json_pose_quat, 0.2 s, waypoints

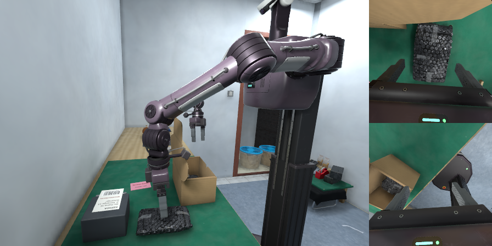R 336 -194 184, -1 23 -97, -73 -67 -15, 92. L 568 185 96, -9 0 -100, 4 100 0, 110. Base. Camera 610 672 442, -21 -96 -18, -98 21 3
{"right": {"position": [0.336, -0.194, 0.184], "rotation": [0.104, -0.911, 0.395, 0.050], "gripper": 0.092}, "left": {"position": [0.568, 0.185, 0.096], "rotation": [0.047, -0.019, -0.999, 0.001], "gripper": 0.110}, "base": [0.000, 0.000, 0.000]}

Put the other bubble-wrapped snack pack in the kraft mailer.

{"left": {"position": [0.566, 0.185, 0.086], "rotation": [0.047, -0.023, -0.999, 0.001]}}
